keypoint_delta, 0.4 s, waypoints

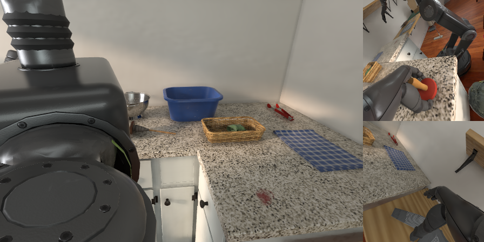R 420 278 201, 14 98 11, 76 -18 62, 96, tips 15 -12 123, 21 106 124, 4 106 125, -13 107 122, -28 104 102. L -382 448 802, 0 100 0, -73 0 68, 56, tips 15 -12 124, 21 -85 126, 4 -82 125, -13 -78 122, -27 -80 109. Base. Camera 471, 0 41 91, 100 -1 0

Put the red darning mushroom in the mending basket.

R500500500501501500500500501t500500500 L500476500510499491488499511t501489499i499510499m500502500r500500500l500500500 B500499500
